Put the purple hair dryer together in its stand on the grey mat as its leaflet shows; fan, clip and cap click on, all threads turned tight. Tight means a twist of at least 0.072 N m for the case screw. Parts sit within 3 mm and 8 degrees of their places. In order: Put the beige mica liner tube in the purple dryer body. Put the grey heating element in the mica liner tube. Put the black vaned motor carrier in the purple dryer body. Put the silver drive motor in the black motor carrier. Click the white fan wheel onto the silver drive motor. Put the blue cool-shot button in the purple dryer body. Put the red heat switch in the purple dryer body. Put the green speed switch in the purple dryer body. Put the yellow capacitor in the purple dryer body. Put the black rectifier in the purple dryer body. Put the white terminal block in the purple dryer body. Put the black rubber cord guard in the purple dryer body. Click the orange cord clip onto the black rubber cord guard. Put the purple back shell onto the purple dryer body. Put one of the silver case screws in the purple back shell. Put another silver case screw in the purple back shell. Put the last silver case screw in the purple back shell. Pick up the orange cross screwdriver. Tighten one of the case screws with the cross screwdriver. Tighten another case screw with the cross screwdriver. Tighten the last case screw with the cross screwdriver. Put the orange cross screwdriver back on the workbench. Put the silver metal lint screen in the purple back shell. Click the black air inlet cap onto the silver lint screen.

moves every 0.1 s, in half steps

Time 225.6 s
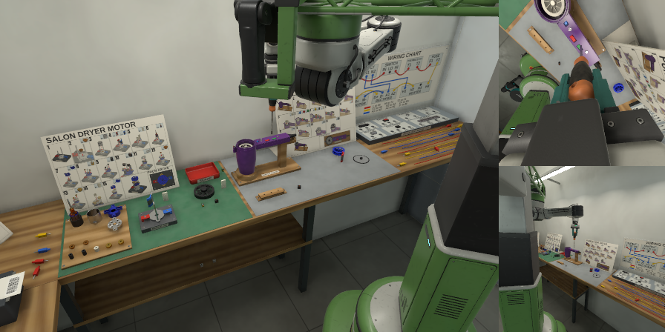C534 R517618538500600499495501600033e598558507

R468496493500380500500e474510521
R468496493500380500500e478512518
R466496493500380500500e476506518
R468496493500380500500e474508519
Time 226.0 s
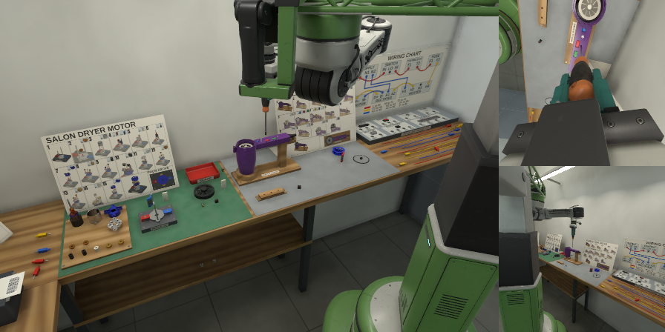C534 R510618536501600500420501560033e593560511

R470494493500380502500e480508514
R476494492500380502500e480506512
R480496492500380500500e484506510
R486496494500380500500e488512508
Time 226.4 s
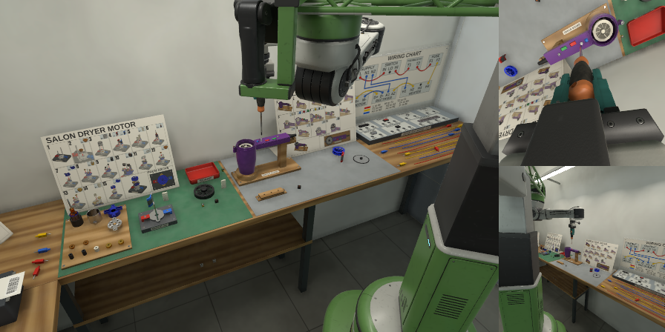C534 R505617534501600500403501477033e588562514

R490496494500380500500e496510504
R494494494500378500500e498506502
R496496494500378500500
R498494496500388500500
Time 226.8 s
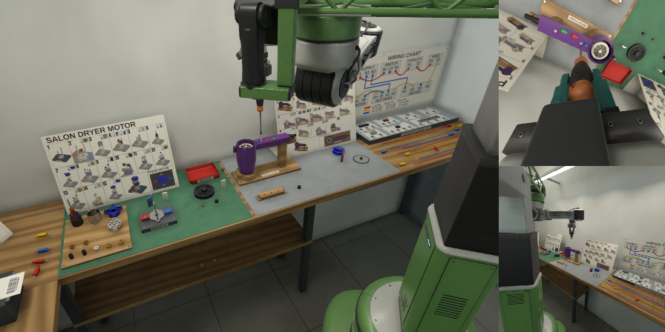C534 R503616533500600500455500410033e587564515

R500496496500428500500e500502500
hold
hold
R500500500
R500500500500500500500
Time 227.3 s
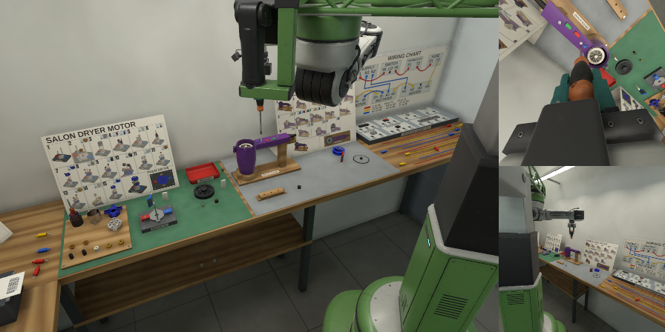C534 R503616533500600500475500403033e587564515

R500508500
R502522500
R502528500
R500522500
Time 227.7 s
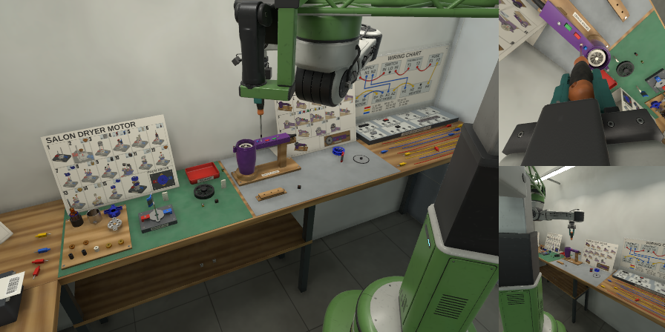C534 R504620533500600500476500403033e588567515

R500514500498498502500
R500510500
R500506502500526500500
R500506502500574500500
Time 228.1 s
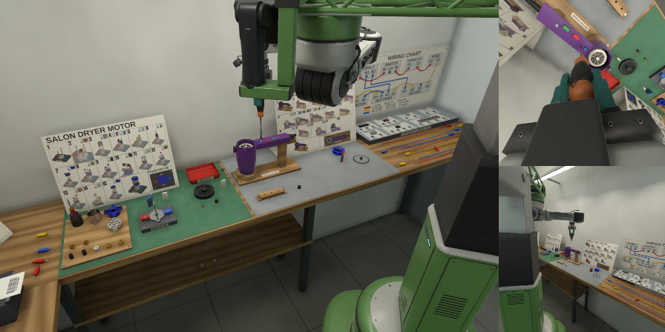C534 R504622533500600500463500407033e588569515

R502504504500608500500e504500498
R504504504500618500500
R504504504500620500500e504494498
R504504502500620500500
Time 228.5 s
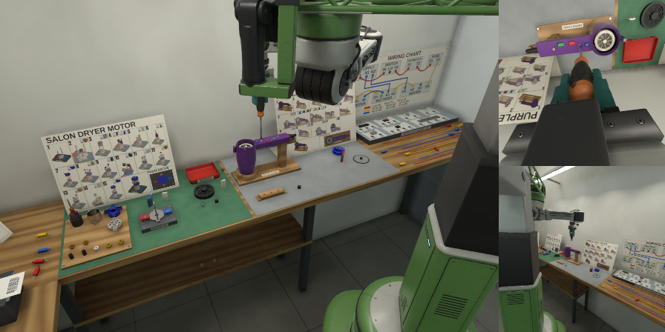C534 R505622534500600500406500467033e588568514

R504504500500622500500
R504504500500622500500e506498498
R504504498500620500500
R504504498500620500500
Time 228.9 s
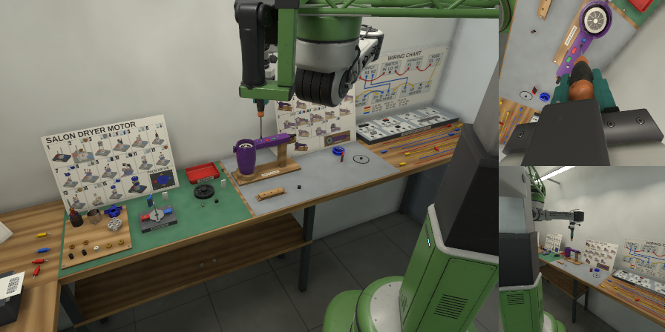C534 R506622534501600500414501551033e589567514

R504504496502620502500
R504504496502622502500e510498496
R502504496500622502500
R500504496500620502500
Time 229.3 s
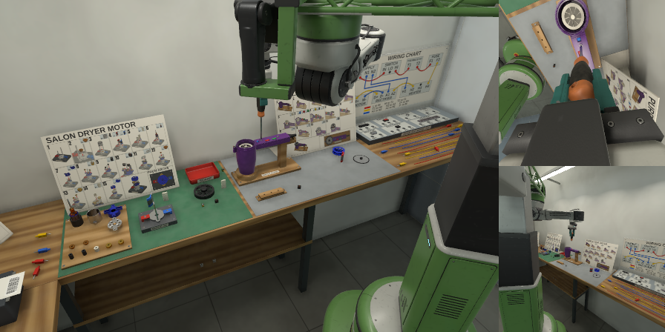C534 R506622533501600500484500599033e590567513

R500504494502620500500e502500500
R498504494502622500500
R498504496500622502500e502500500
R498504496500620502500
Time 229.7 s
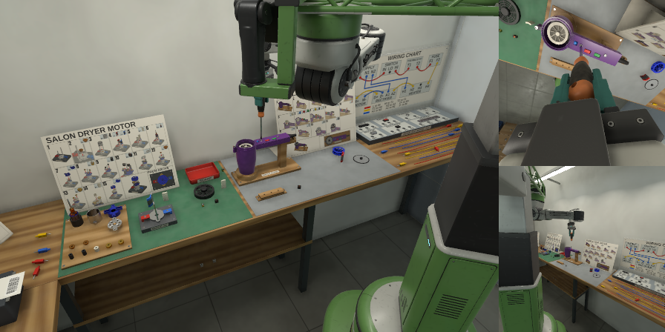C534 R506622532501600499566500575033e590566513

R496504496502620500500e500498502
R494504498502622500500
R494504500500622500500
R494504500502620502500e500496500
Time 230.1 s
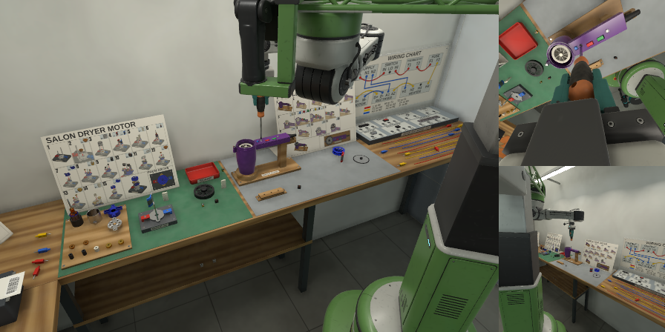C534 R505622532500600499600500498033e589566514

R494504500502620500500
R494504502502622500500e496492502
R496504504500622500500
R498504504502620500500
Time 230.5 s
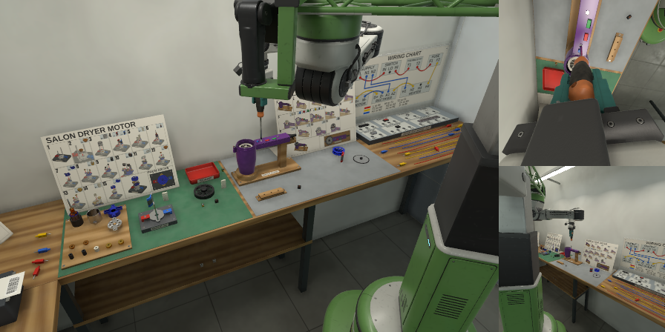C534 R504622532500600499562499422033e588564514

R498504504502594500500
R498504502500548500500e500494500
R500504500500514500500
R500504500
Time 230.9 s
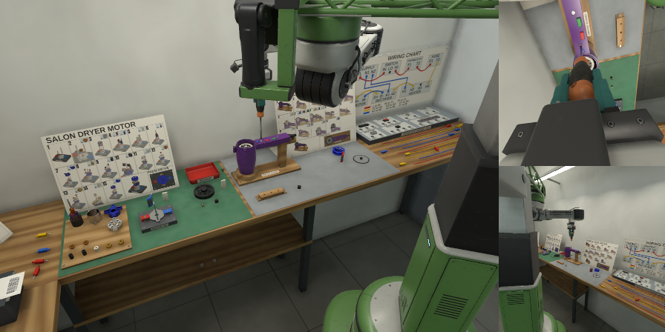C534 R504622532500600500534500406033e588563514

hold
R500502500
R500498500
R500492498500492500500
R502490498500450500500
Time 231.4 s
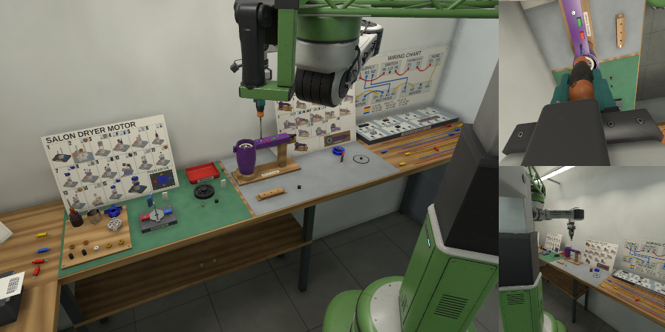C534 R504621532500600499536499407033e588563514

R504494496500406500500
R504500496500384500500e506508498
R504500498500382500500
R506500498500380500500
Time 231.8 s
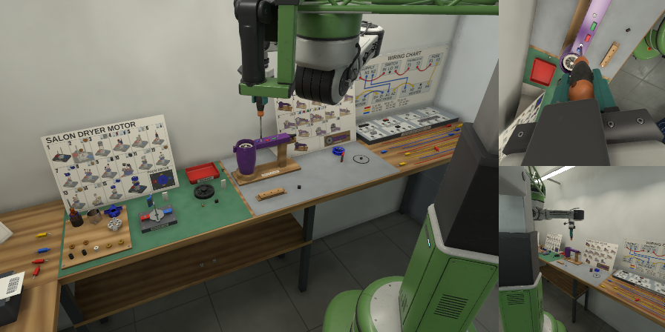C534 R504621532500600500590500457033e589565514

R506500500500380500500e508504496
R506498500500380500500
R506498502500380500500
R504500502500380500500e502508500
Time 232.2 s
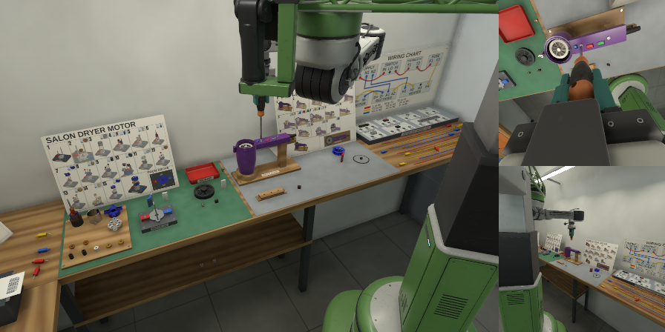C534 R506621532500600500591500542033e590566513

R504500504500380500500
R504498504500378500500e502502500
R502498506500378500500
R500498506502380500500e500498500
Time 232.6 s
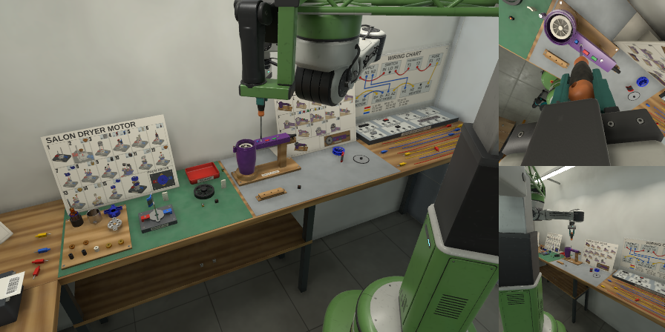C534 R506621533500600500525500597033e590567513

R498500506502380500500
R498500504500380500500
R498500504500380500500
R496498504500378500500e498504502
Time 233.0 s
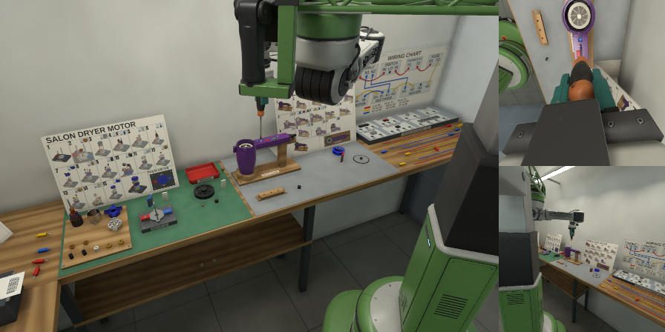C534 R506621534500600500442500582033e589569513

R496498502500378500500
R494500502500380500500e498502502
R494500500500380500500
R496500500502380500500e496502502
